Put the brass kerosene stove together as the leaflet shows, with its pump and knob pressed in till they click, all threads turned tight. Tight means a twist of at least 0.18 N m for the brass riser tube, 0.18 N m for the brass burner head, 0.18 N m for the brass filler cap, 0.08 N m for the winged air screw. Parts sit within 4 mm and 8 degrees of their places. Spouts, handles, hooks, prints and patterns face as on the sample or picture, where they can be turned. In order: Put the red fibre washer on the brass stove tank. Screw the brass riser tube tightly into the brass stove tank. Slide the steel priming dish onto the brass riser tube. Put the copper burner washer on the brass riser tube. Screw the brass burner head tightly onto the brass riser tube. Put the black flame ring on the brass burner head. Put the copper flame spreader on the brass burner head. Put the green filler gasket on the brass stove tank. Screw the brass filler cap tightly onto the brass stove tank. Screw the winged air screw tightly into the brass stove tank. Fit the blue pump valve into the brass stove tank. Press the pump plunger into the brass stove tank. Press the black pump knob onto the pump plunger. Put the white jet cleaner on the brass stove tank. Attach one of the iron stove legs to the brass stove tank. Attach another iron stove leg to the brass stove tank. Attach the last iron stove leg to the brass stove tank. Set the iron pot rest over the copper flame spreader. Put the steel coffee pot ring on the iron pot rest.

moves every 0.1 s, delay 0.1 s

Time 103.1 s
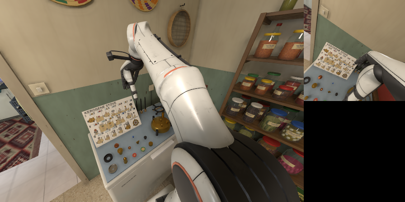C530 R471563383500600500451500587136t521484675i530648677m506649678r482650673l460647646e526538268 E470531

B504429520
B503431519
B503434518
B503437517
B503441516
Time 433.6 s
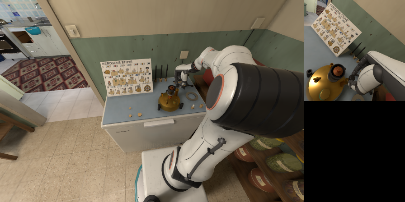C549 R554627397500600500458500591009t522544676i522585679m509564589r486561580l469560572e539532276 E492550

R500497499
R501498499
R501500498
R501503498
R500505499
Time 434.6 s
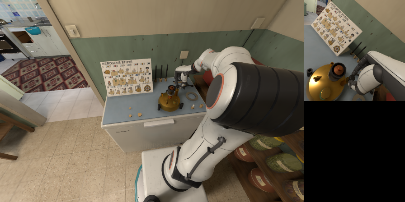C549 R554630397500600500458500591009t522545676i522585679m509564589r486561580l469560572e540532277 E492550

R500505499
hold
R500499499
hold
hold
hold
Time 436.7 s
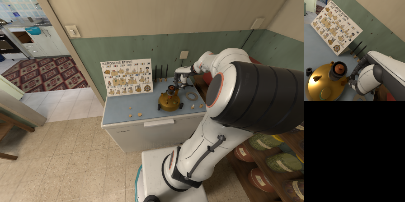C549 R554632398500600501458499591007t521546676i523585678m510564589r486561580l468559572e540532278 E492550

R500520499
R500521499
R500523499
hold
R499524499
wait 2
R500511498t504532489i506468487
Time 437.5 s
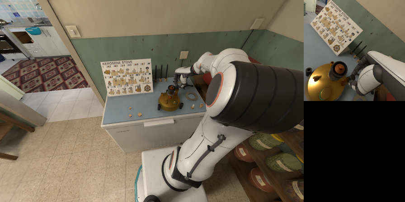C549 R554632398500600501459499591008t520545676i523584678m510564589r486561580l468559572e540532279 E492550

R500499498t501508498i501492498
R500497499t500499500i500501500
R500496499t500499500i500501500
R500488499t500499500i500502500
R502480498500501499500t500498499i500501499
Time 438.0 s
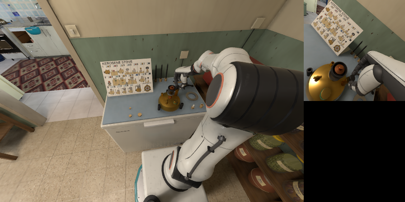C550 R554631397500600500458500591011t520543676i522587678m510564589r486561580l468559572e540532277 E492550

R509478492502504496500t501494500i500507500m500500503r500499502l500499502
R516483487503508493500t501491500i499511500m500496506r500500505l500499504
R522496483504512491500t501494501m499500508r500499507l501498504
R525511481504513489500m500497508r500499504l502498508
R524521481503513488500i500502500m499500510r500496506
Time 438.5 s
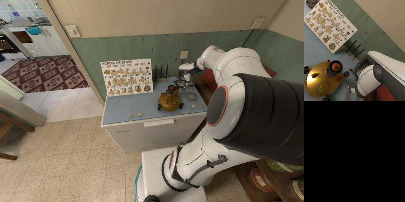C549 R562624392511599504471499596023t521535676i521597678m509562596r486560585l469557577e535531264 E492550

R523525483503514487500r500497505l500500504
R519523486502512488500m500502505r500498506l500500503
R515519488502510490500m500501502r500500503
R515518489501509491500r500500503
R513516491501508492500l501499501
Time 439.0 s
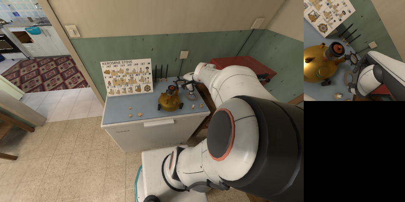C549 R574635384530595504493498600024t521535676i522599678m509562605r486557592l469556584e533531258 E492550

R511514493501507493500m500500501
R510512493500506493500
R511512493500506493500
R511513493500506493500
R511513493500506493500
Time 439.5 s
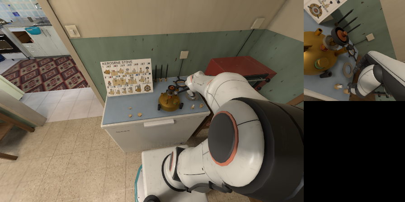C549 R580642380541591501505497600024t521535676i522599678m509561605r486557594l470555584e534531259 E492550

R511513493500507493500
R511513493500507493500
R510516494500506493500
R508519496500504495500
R505518497500503497500
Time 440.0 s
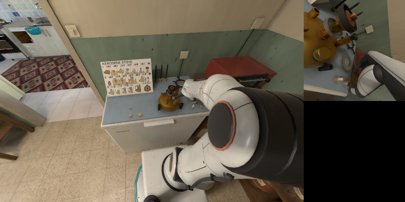C549 R586650376551586495516496599024t521535676i522599678m509561605r486557594l470555584e536531266 E492550

R502512498
R500506499
hold
hold
R500500500
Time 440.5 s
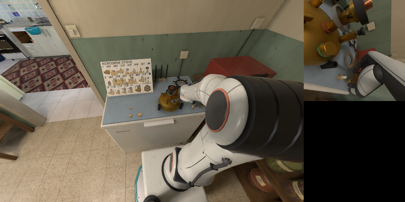C549 R587654375552585494518496598024t521535676i522599678m509561605r486557594l470555584e536531268 E492550

hold
hold
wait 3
R501500500
hold
hold
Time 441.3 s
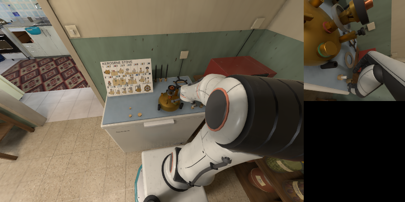C549 R587655375552585494517496598024t521535676i522599678m509561605r486557594l470555584e536531269 E492550

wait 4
R500506500501500500500t500504500i499495500
R500513501
R500518501501500500500t500504500i500495500
R500519500t500504500i500494500
R500515499i500494500
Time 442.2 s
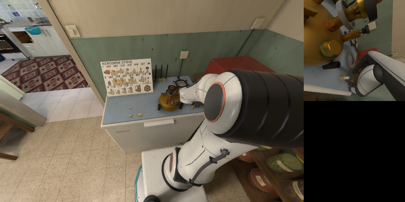C549 R587661376552585495518495598017t521539676i521594678m509561605r486557594l470555584e538531275 E492550

R500509500t500503500i500494500
R500503500t500504500i501494500
Ri501494500
Rt500504500i501494500
Rt500504500i501494500
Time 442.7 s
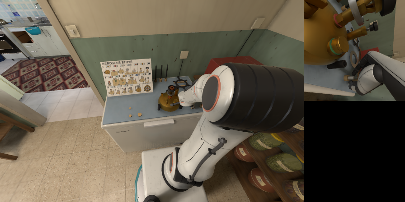C549 R587664376552585495518495598007t521544676i522585679m509562606r486557594l470555584e538532277 E492550

Rt500504500i501494500
Rt500504500i501494500
Rt500504500i500494500
Rt500501500i500497499
Rt500504498i500493497m500500498r500501498l500500499
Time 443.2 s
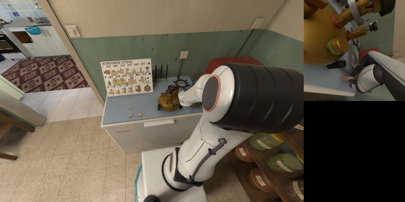C549 R587664376552585495518495598000t521549677i523579680m509562606r486557594l470555584e538532277 E492550

Rt501508497i502490496m500499495r500500496l501500496
Rt501511497i502490496r500500496l501501496
Rm500500495r500500496l501501496
Rm500500495r500500496l501501496
Rr500500496
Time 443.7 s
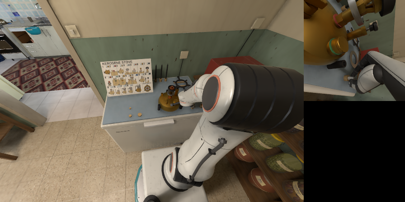C549 R587664376552585495518495598000t521549676i523577678m509561600r486557589l470556580e538532277 E492550

R500498499m500500496r500501496l500501497
R500489499m500500496r500501496l500501497
R498479500
R492467502500501500500m500500496r499501496l500501497
R484460504500503500500
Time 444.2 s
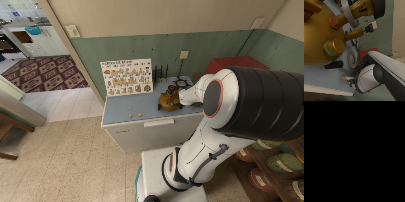C549 R586658376552585495518495598000t521549676i523577678m509561594r486558583l470558575e536531270 E492550

R474458507500504500500m500501497r499502498l500501498
R467458510499505500500
R464459510499506500500t502510497m500502498r500502499l500501499
R462459511499506500500
R463459510499506501500r500502499
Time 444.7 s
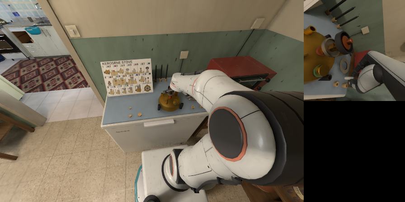C549 R571635381553585492526493596000t521549676i523577678m509563590r486560580l469559573e536531262 E492550

R464459511499507501500
R464459511499507500500
R463460512499506500500
R460465512499506500500
R456474514499506501500
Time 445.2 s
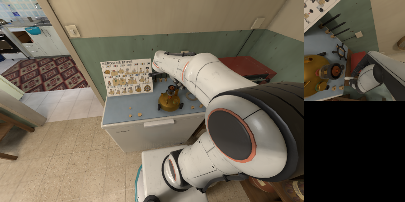C549 R551613387551585486537493593000t521549676i523577678m509564590r486561580l469559572e535531268 E492550

R452488515499506500500
R451501516499507500500
R461522513499507500500
R474540509500506500500
R484547506500505500500
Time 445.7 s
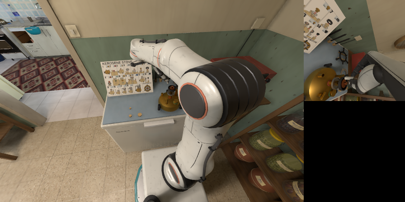C550 R528614394549584479547494588000t521549676i523577678m509564590r486561580l469559572e526534286 E492550

R489544504500505500500
R494537502
R497529501500502500500
R499519500
R500512499501500501500
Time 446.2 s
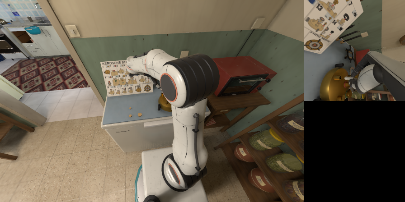C550 R523635396549584475553494585000t521549676i523577678m509564590r486561580l469559572e520538297 E492550

R501505498
Rt503510497
R501499500
hold
hold
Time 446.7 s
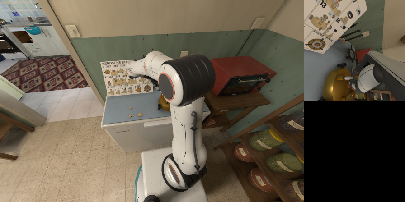C550 R523637396548585476553494585000t521549676i523577678m509564590r486561580l469559572e521538297 E492550

hold
hold
hold
R502499498
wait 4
R501500500
R501502500
R501504500
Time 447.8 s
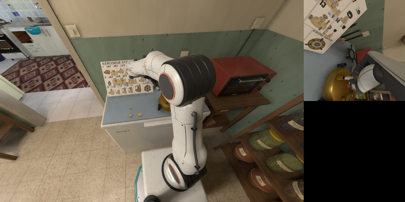C550 R523638396548585476553494585000t521549676i523577678m509564590r486561580l469559572e521538297 E492550

R501505499
R501505499
R501505499
R501505499
R501505499
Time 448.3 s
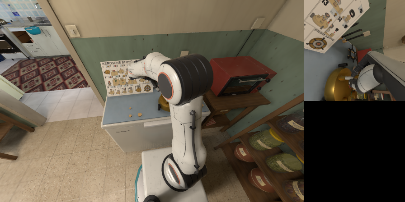C550 R523641396548585476553494585000t521549676i523577678m509564590r486561580l469559572e520538298 E492550

R501505499
R501504499
R501504499
R501505499
R501505499
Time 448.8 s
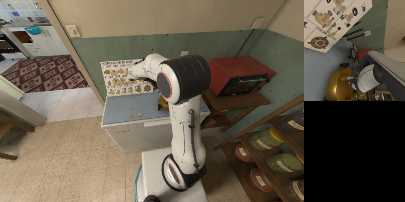C550 R524644396548585476553494585000t521549676i523577678m509564590r486561580l469559572e519539299 E492550

hold
hold
hold
Rt502507498i501494498
Rt500502500i500499500
Rt500499500i500501500
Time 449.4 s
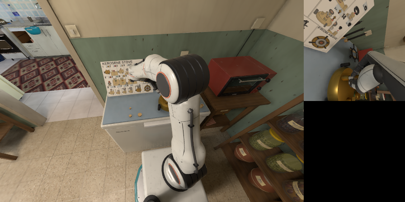C550 R524645396548585476553494585000t522549676i523578678m509564590r486561580l469559572e519539299 E492550

Rt500498500i500501500
Rt500498500i500502500
Rt500497500
Rt500494500i498510499m500500503r500499502l500499502
Rt500488500i498515499m500501506r500500505l500500504
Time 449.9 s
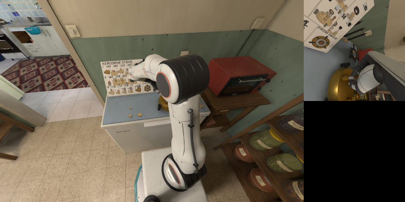C550 R524645396548585476553494585005t521546676i523580679m509564590r486561580l469559572e519539299 E492550

Rt500487500i498516500m500499506r500498505l501498505
Rt500492500m500498510r500495506l501497508
Rt500498500r500497508
Rm499501505l500500504
Rm499500503r500501505l501500502
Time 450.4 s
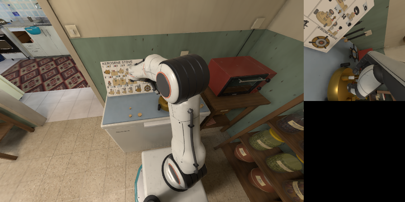C550 R524645396548585476553494585025t521534676i521598678m509562601r486556590l469556582e519539299 E492550

Rm500500503r500500503l501500502
R501496499m500500503r500500502
R501488499m500500502l501499502
R500480499
R500473501501498502500m500500501
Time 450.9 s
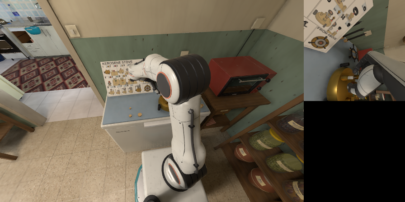C550 R524642396548585476553494585024t521534676i521598678m509562605r486557594l470556584e520538298 E492550

R501472505502496505500
R501478511503493509500
R500486516504491511500
R500491519505490512500
R500493520505489513500
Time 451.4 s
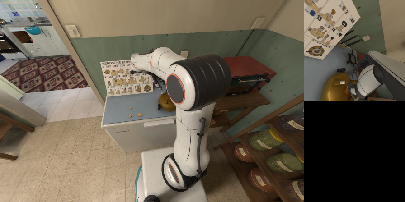C550 R523631403538591486543496590024t521534676i521598678m509562605r486557594l470555585e526535290 E492550

R500495521504489514500
R500495521503489514500
R500496522503489514500
R500495522503489515500
R500496520503490514500
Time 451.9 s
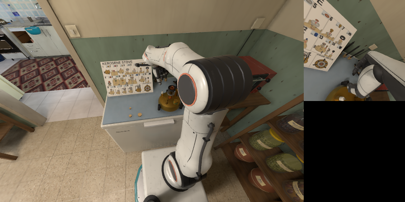C550 R521629415517599496525500597024t521534676i521598678m509562605r486557594l470555585e531534288 E492550

R500496518503492512500
R500497513502494509500
R500498508501496506500
R500499503
hold
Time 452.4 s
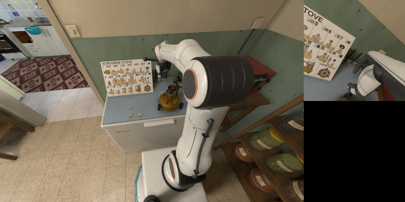C550 R520628423501600499513501599024t521534676i521598678m509562605r486557594l470555585e533535291 E492550

hold
hold
R501500499i500501500
Rt500493502i501510502m499500509
Rt500476503i502524503m498507535
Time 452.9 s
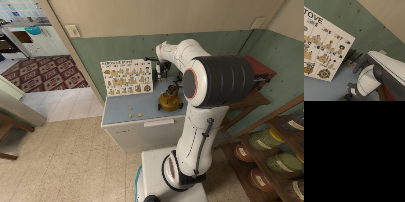C550 R520628423500600499513500599027t521533677i522601679m509562607r486557594l470555585e533535291 E492550

Rt500460501i506536501m497541563
Rt500459497i506538497m498572560
Rt500472496i505526496m502572536
Ri507513497m502550510
Rm502524501
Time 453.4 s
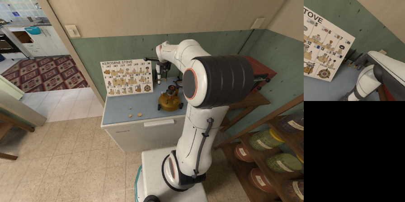C550 R520628423500600499513501599136t521485675i530647677m508639678r486557594l470555585e533535291 E492550

hold
hold
hold
R500495500t500510502i500495501m500495500
R500491502t500516502i500490501m500489500
R500488503t500516501i500487501m500489500
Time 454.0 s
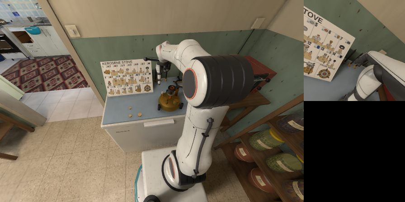C550 R520627423500600499513501599135t521490676i534645678m508647678r486557594l470555585e533535291 E492550

R500489504t500511500i500489500m501489500
R499490508500499500500t500509500i500490500m501489500
R498491514t500512500i500490500m500488500
R497492517501499501500t500512500i500490500m500488500
R497492518501499501500t500510500i500490500m500488500
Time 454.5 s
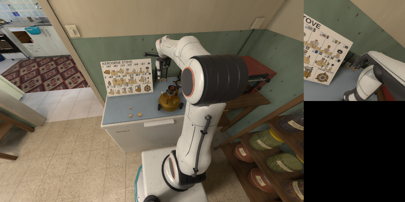C550 R519622429501600499512501599096t521510677i533626679m509628678r486557594l470555585e532536295 E492550

R497491519501499500500t500509500i500490500m500488500
R497490521501498500500t500508500i500490500m500488500
R497491522t500508500i500489500m500488500
R497491523500499500500t500508500i500488500m500488500
R497493522501498500500t500509500i500487500m500487500
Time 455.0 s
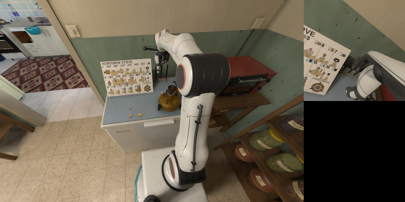C550 R517618441500600500509500600065t521524677i533610679m509609678r486557594l470555585e531541306 E492550

R497495522t500510500i500494500m500494500
R497496522501499501500t500503500i500494500m500495500
R497496522501499501500t500504500
R497496521501499500500t500501499i500496499m500497499l500500499
R498497518501499500500t501507499i500496499m500497499r500500497l500501497
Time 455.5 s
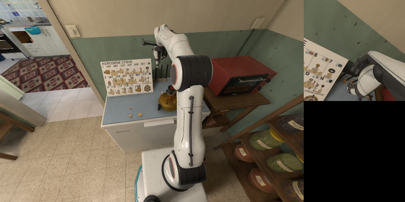C550 R515616453500600500507500600045t521533677i533598679m509598678r486557594l470555585e530548318 E492550

R498498517501499500500t500501500i500500499m500501500r499500500l500501500
R498499516501499500500i500501500m500501500r500500501l500500501
R498502511
R499504507
R500505505
